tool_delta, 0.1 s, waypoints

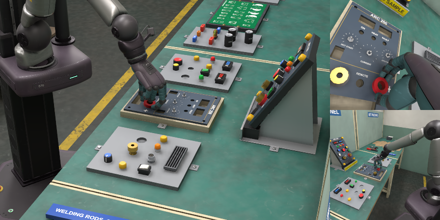R -42 825 1437, -15 98 11, 82 19 -55, 30, tips 15 23 124, 24 69 126, 6 67 125, -10 41 60, -21 41 55. Base. Camera 870, 0 51 86, 100 0 0

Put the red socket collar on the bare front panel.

R499498504482500500486t501506499i500498500m500498499r499500500l500500500 B500501500
